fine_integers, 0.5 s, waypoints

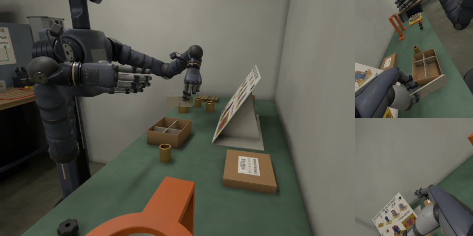R 393 -327 302, 54 84 -10, 84 -54 -5, 96, tips 15 -12 123, 21 106 124, 4 106 125, -13 107 122, -28 104 102. L 499 33 135, -14 -2 -99, -14 99 0, 0, tips 15 -39 124, 24 -53 125, 6 -53 125, -10 -43 56, -22 -42 51. Base. Camera 620 -928 385, -16 93 -34, 99 17 -1
39287,-32687,30160,-17185,-8858,-15136,9600,1492,-1201,12307,2112,10563,12425,394,10632,12533,-1256,10666,12163,-2816,10435,10224,49869,3265,13531,2160,-29922,129,0,1508,-3909,12390,2357,-5299,12488,628,-5270,12493,-989,-4325,5553,-2173,-4152,5070,0,0,0

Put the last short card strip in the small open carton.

39265,-32704,30161,-17177,-8859,-15133,9600,1492,-1200,12307,2113,10562,12425,393,10631,12533,-1256,10666,12164,-2816,10434,10224,48465,-10624,11273,-2958,-29835,-186,0,1584,-4869,12091,2235,-4778,12286,609,-4784,12193,-1002,-4353,5534,-2133,-4151,5068,0,1,0
